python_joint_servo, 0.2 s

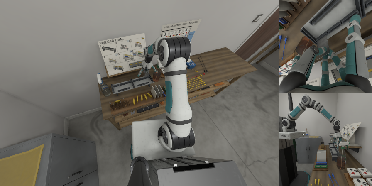R joints -4 41 88 1 42 -10, 700 50 194, 16 2 -99, 96 23 16, 0, tips 0 -6 145, 95 -31 143, 6 6 148, -6 6 148, -91 -30 145. Torso joints 788. Base. Head -5 58. Camera 12 181 892, 52 -5 -85, -9 -100 0
arm.servo_j([-0.074, 0.715, 1.538, 0.010, 0.726, -0.169])
arm.gripper.move(0.000)
arm.move_thumb(0.000, -0.006, 0.145)
arm.move_index(0.095, -0.031, 0.143)
arm.move_middle(0.006, 0.006, 0.148)
arm.move_ring(-0.006, 0.006, 0.148)
arm.move_little(-0.091, -0.030, 0.145)
torso.move(0.788)
base.move(0.000, 0.000, 0.000)
head.move(-0.088, 1.016)

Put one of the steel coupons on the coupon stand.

arm.servo_j([-0.073, 0.739, 1.540, 0.009, 0.698, -0.169])
arm.move_thumb(0.000, 0.005, 0.138)
arm.move_index(0.100, -0.033, 0.140)
arm.move_middle(-0.004, -0.006, 0.139)
arm.move_ring(0.004, -0.005, 0.139)
